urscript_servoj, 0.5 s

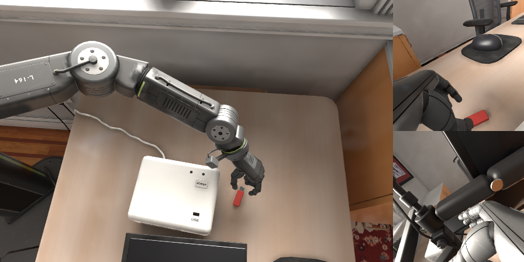R joints 59 49 -26 126 104 -62 81, 394 -53 414, -39 87 -29, 92 37 -14, 81, tips 13 -10 103, 18 89 104, 3 90 105, -11 90 102, -24 88 86. L joints 42 77 -58 54 124 -36 -9, 509 623 53, 21 -38 -90, -88 -48 0, 17, tips 13 -18 104, 13 -61 105, 5 -36 63, -8 -34 55, -18 -33 50. Torso joints 592. Camera 545 460 781, -30 22 -93, 64 76 -3
servoj([1.0380, 0.8476, -0.4623, 2.1949, 1.8102, -1.0786, 1.4074]) # right
rq_move(0) # right
set_thumb([0.013, -0.010, 0.103]) # right
set_index([0.018, 0.089, 0.104]) # right
set_middle([0.003, 0.090, 0.105]) # right
set_ring([-0.011, 0.090, 0.102]) # right
set_little([-0.024, 0.088, 0.086]) # right
servoj([0.7348, 1.3482, -1.0049, 0.9466, 2.1572, -0.6330, -0.1645]) # left
rq_move(200) # left
set_thumb([0.013, -0.018, 0.104]) # left
set_index([0.013, -0.061, 0.105]) # left
set_middle([0.005, -0.036, 0.063]) # left
set_ring([-0.008, -0.034, 0.055]) # left
set_little([-0.018, -0.033, 0.050]) # left
set_torso([0.592])

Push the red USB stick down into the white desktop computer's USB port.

servoj([0.7185, 1.3008, -0.9937, 0.8872, 2.1625, -0.6393, -0.2383]) # left
set_ring([-0.008, -0.034, 0.056]) # left
